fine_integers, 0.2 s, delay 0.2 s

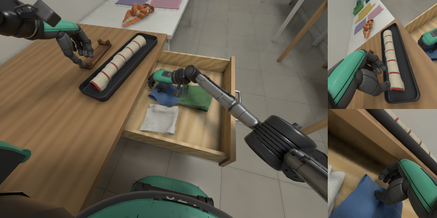R 568 160 760, 9 37 -92, 21 90 38, 27, tips 15 26 124, 21 68 125, 4 68 125, -12 69 121, -27 70 109. L 436 332 1010, 8 -1 -100, -100 0 -8, 26, tips 15 -26 124, 21 -68 125, 4 -67 125, -13 -68 122, -28 -70 109. Base. Head 11 49. Camera 138 16 1260, 53 13 -84, 20 -98 -3
56791,16008,75977,3499,30124,5990,2725,1510,2600,12402,2089,6829,12541,398,6821,12513,-1238,6852,12131,-2714,6998,10912,43612,33173,101019,-21809,21876,-910,2630,1533,-2619,12443,2110,-6767,12527,425,-6732,12504,-1285,-6783,12154,-2771,-6975,10901,0,0,0,2001,8499

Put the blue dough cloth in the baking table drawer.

56552,16442,76010,3630,29942,6652,2734,1504,2612,12402,2144,6848,12522,396,6822,12491,-1235,6858,12128,-2722,7012,10913,43617,33179,101016,-21808,21874,-910,2614,1539,-2555,12469,2086,-6837,12530,428,-6726,12507,-1268,-6757,12214,-2749,-6956,10888,0,0,-6,1996,8499
